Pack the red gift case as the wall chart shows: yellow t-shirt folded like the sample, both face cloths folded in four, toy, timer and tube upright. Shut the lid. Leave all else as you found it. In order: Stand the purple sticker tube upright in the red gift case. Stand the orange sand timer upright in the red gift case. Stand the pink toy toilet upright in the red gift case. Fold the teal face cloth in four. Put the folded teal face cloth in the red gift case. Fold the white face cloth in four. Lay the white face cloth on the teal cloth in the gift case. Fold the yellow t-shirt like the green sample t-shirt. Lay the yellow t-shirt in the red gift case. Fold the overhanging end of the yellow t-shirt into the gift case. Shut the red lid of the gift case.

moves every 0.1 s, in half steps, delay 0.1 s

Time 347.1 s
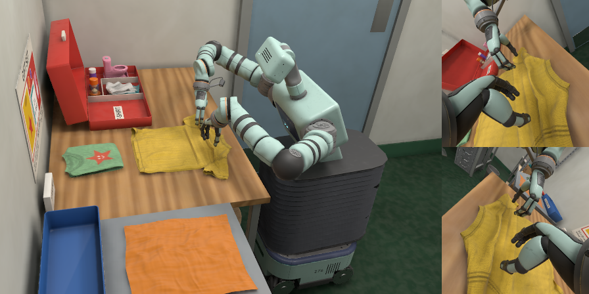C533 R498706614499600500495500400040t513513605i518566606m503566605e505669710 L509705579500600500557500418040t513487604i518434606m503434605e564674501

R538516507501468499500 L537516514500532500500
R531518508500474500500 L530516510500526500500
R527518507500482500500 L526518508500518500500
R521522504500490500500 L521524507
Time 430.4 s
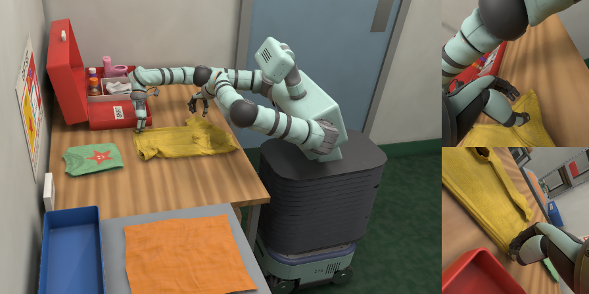C533 R435718609482598494528500404000t513536603i518547605m503547604e494684674 L493710639500600500580500440037t513485604i518436605m503436605e532661554

L499508499
L497516500
L497522500
L497522500
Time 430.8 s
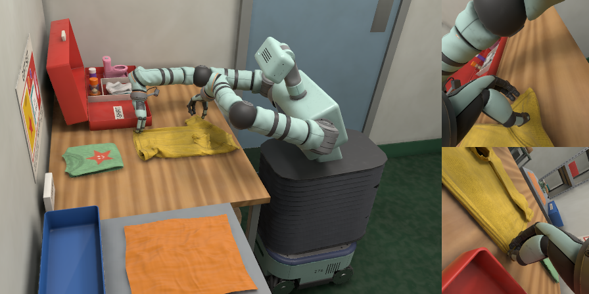C533 R435718609482598494528500404000t513536603i518547605m503547604e494684674 L492713639500600499580500440037t513485604i518436605m503435605e532663554

L500518500
L503514500
L504512499
L503506497
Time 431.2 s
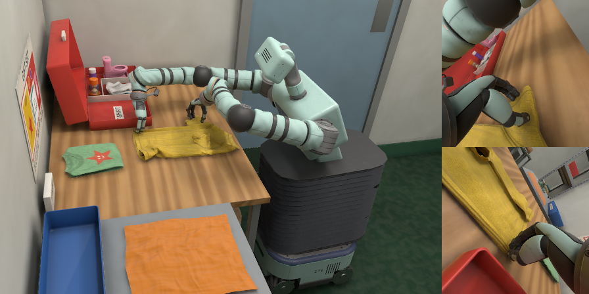C533 R435718609482598494528500404000t513536603i518547605m503547604e494684674 L491718639500600500580500440037t513485604i518436605m503435605e531666554

L501502499
Lt500501500
Lt500501501
hold
Lt500501501
Lt500499500i500502500m500502500
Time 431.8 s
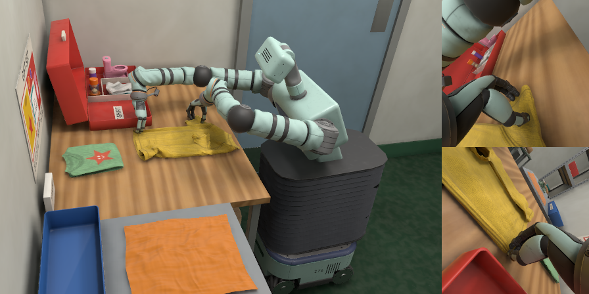C533 R435718609482598494528500404000t513536603i518547605m503547604e494684674 L491718639500600499580500440036t513485604i518437605m503437605e531666554

Lt500495499m500501500
L500502500t501490498i499506499m500503499
Lt501485497i499508499m500504499
L500500500i500508499
L499500501t501490498i500506499m500504500
Lt500494499i500505499m500504500
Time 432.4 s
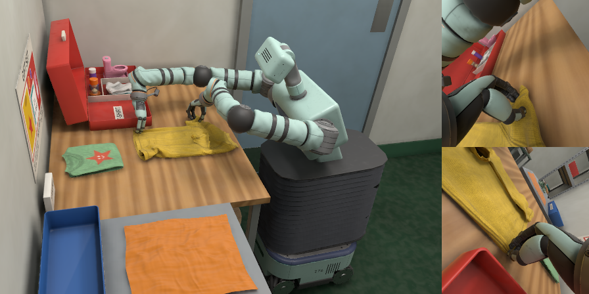C533 R435718609482598494528500404000t513536603i518547605m503547604e494684674 L491719639500600500580500440016t514472602i517445604m503441604e530667554

Lt500496500m500504500
L500498500t500496500i500504500m500504500
Li500504500
L500498500t500495499i500504500m500503500
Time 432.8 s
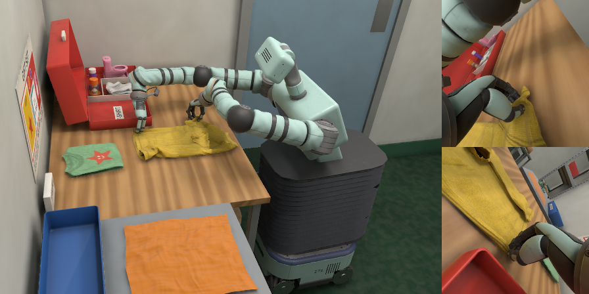C533 R435718609482598494528500404000t513536603i518547605m503547604e494684674 L490719640500600500580500440009t513468602i517448604m503445604e530667555

L500498500t500495499i500505499m500503500
Lt500495499m500503500
Lt501495499i500504499m500503500
Li500504499m500503500
Lt501495499
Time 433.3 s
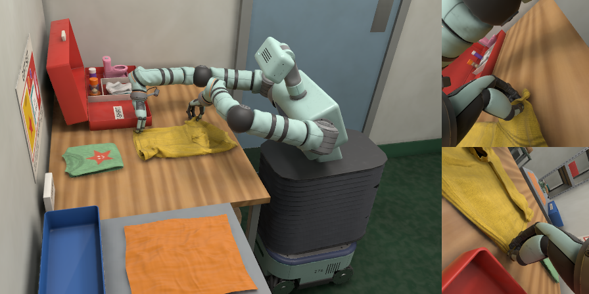C533 R435718609482598494528500404000t513536603i518547605m503547604e494684674 L490719640500600500580500440002t513465602i518451604m503449604e530667555

Li500505499m500503500
Lt501494498
Li500506499
Lt501493498m500503499
Li499506498
Li499506498
Lt501492497
Li500507498m501503499
Lt501492497
hold
R504494499 L503496500
R504492499501500501500 L503490500500502500500
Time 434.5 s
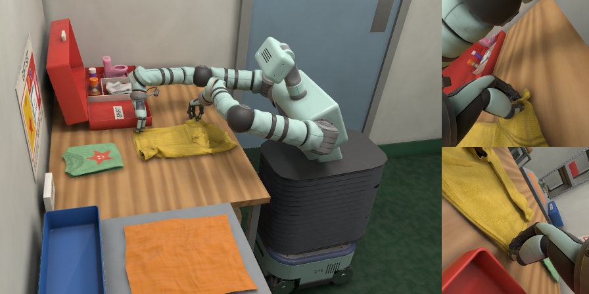C533 R435718609482598494528500404000t513536603i518547605m503547604e494684673 L490718640500600500580500440001t514465603i518452605m504452604e530667555

R506490500 L503480497501504501500
R506486500503500500500 L504472493503506503500
R504484499504500501500 L507470490501508501500
R506486497 L507470487501508501500
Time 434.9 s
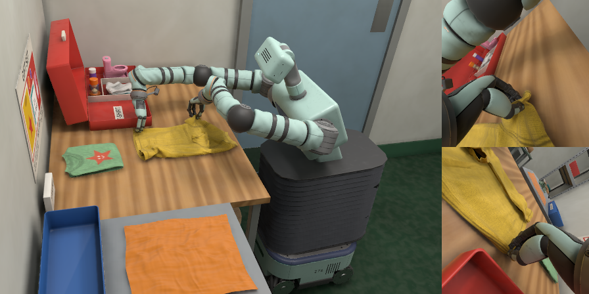C533 R435716608481598496528501404000t513536603i518547605m503547604e494682672 L490714639499600501578501437001t514465603i518452605m504452604e531665553

R506486497504500501500 L506470486501510501500
R506484497504500501500 L507468484501514501500
R507484496504500501500 L508468480503518503500
R508484491504500501500 L510470476503522503500
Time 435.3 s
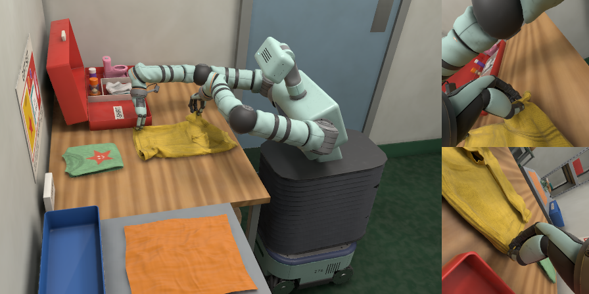C533 R435713608480598499528504404000t513536603i518547605m503547604e494680670 L491708636497600502571503430001t514465603i518452605m504452604e532665547

R508486489504500501500 L511472472501522501500
R510488487504500501500 L513474470503522500500
R508488486504500501500 L513476467504522501500
R510486484504500501500 L514478463503524503500
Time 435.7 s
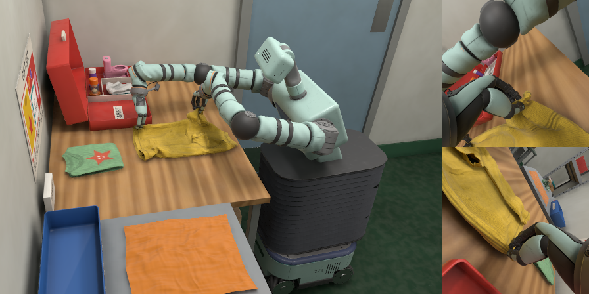C533 R436711605480598502528508404000t513536603i518547605m503546604e495678667 L493703630496600505558506419001t514465603i518452605m504452604e534667539

R511488483504500501500 L515480459501524501500
R511490483504500501500 L515484459503524500500
R510494482504500501500 L514490460503524500500
R510496482504500501500 L513494462501524501500
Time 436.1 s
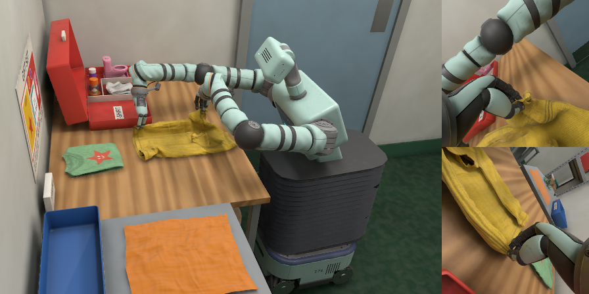C533 R437709602479598505528511405000t513536603i518547605m503546604e496677663 L496699622496600507544508411001t514465603i518452605m504452604e536670532

R511498483503500503500 L513498465503524500500
R511498486503500503500 L513500465503522500500
R511498486504500501500 L513502467503520500500
R511498486504500501500 L513504470503520500500
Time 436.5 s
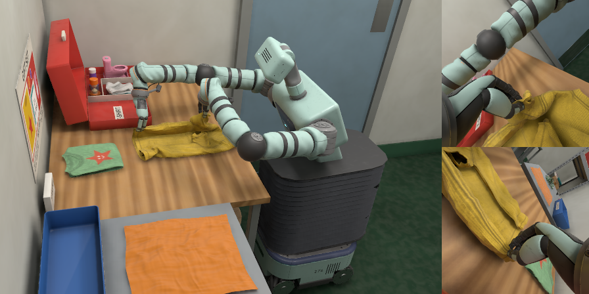C533 R438709597478597508528514405000t513536603i518547605m503546604e497676657 L498699613497599510526511404000t514465603i518452605m504452604e540677524

R511500486504500501500 L511506472503522500500
R511502486504500501500 L510508473503522500500
R510504487504500501500 L510512473501520501500
R510504490504500501500 L510516476501520501500
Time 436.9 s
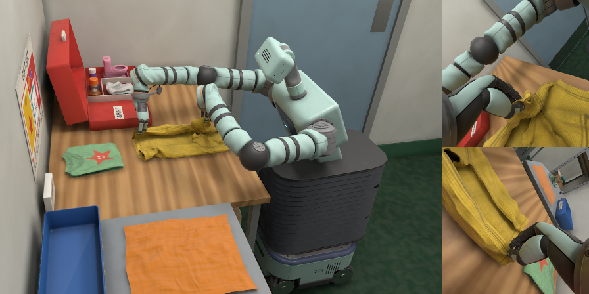C533 R439710594477597511528518406000t513536603i518547605m503546604e499675651 L500702607498599513510513401000t514465603i518452605m504452604e541682520

R511506491503500503500 L507518482501518499500
R511506494503500503500 L506520486501516499500
R510508496504500501500 L506520489503510500500e504520493
R510506496504500501500 L507520490503506500500
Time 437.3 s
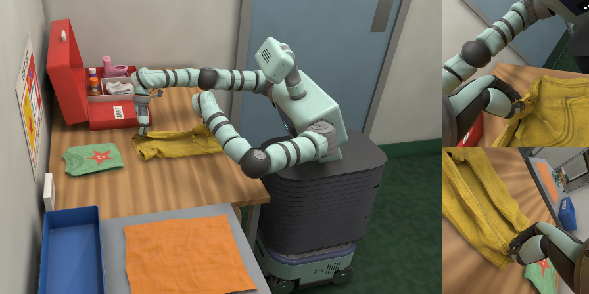C533 R440712591476596514528521406000t513536603i518547605m503546604e500676649 L502706603500599515497515401000t514465603i518452605m504452604e543687518

R508506497504500501500 L506520491501504499500
R508508500 L504520496501504499500
R510506501501500501500 L504516499
R509502503 L501508501501500501500
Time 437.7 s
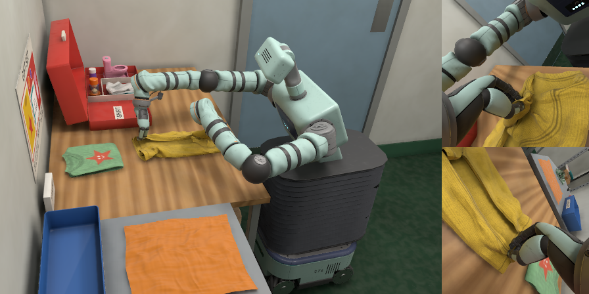C533 R440714590475595517527523407000t513536603i518547605m503546603e500676646 L502712601501599517494517402000t514465603i518452605m504452604e543690517

L501502501
R507498504
hold
hold
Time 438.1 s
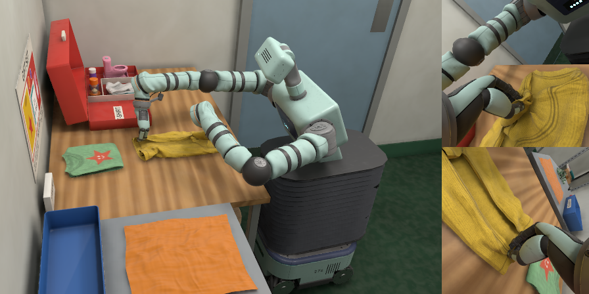C533 R440714590475595517527524407000t513536603i518547605m503546603e501676646 L502712601501598518494518402000t514465603i518452605m504452604e544691517

hold
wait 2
L501498504
hold
hold
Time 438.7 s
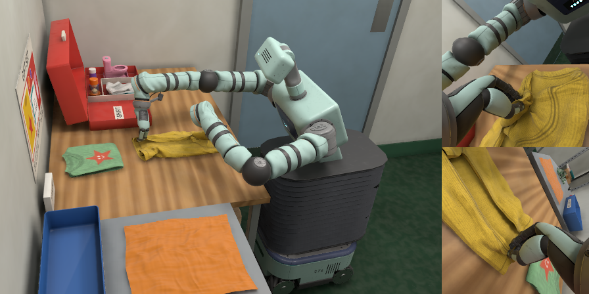C533 R440714590475595517527524407000t513536603i518547605m503546603e501676646 L502713601501598517494517402000t514465603i518452605m504452604e543691517

hold
L501496499
L503498497497500500500
R507500504496500499500 L504500493494498500500
L504500490492498500500
